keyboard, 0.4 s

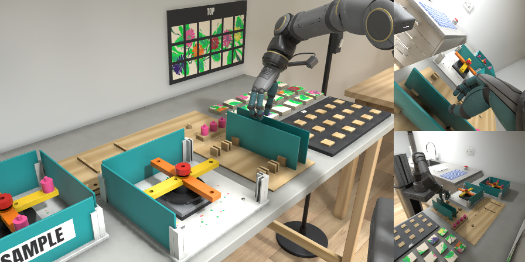R 162 363 856, 0 100 0, -72 0 -69, 19, tips 13 24 105, 20 55 105, 5 55 105. Base. Camera 478, 0 43 90, 100 0 0

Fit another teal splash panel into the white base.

> a1 f40 w1 q1 x3 thumb 0 4 0 index 0 -2 0 middle 0 -3 0
